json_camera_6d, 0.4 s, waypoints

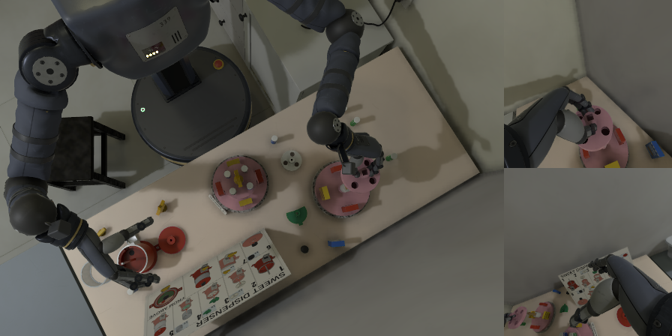R -204 166 775, 83 -10 56, 8 100 5, 96, tips 15 -12 123, 21 106 124, 4 106 125, -13 107 122, -28 104 102. L 287 10 988, 14 58 81, -96 26 -3, 18, tips 15 -30 124, 23 -64 126, 6 -64 126, -10 -43 56, -22 -41 51. Camera 1201, 0 -13 -99
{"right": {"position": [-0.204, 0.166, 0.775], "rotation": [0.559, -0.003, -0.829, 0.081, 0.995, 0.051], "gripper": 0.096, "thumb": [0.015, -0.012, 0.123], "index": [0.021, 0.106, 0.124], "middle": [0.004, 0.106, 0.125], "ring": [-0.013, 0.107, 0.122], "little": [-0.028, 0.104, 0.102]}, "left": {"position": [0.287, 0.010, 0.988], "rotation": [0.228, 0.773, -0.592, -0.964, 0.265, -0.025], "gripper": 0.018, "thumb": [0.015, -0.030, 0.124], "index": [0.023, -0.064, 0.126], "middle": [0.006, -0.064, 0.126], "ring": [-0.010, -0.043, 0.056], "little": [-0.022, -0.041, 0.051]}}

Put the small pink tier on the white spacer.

{"right": {"position": [-0.204, 0.166, 0.776], "rotation": [0.559, -0.004, -0.829, 0.082, 0.995, 0.051], "gripper": 0.096, "thumb": [0.015, -0.012, 0.123], "index": [0.021, 0.106, 0.124], "middle": [0.004, 0.106, 0.125], "ring": [-0.013, 0.107, 0.122], "little": [-0.028, 0.104, 0.102]}, "left": {"position": [0.274, 0.037, 0.999], "rotation": [0.238, 0.768, -0.594, -0.960, 0.279, -0.024], "gripper": 0.004, "thumb": [0.017, -0.053, 0.116], "index": [0.022, -0.052, 0.122], "middle": [0.006, -0.052, 0.121], "ring": [-0.010, -0.044, 0.055], "little": [-0.021, -0.041, 0.051]}}
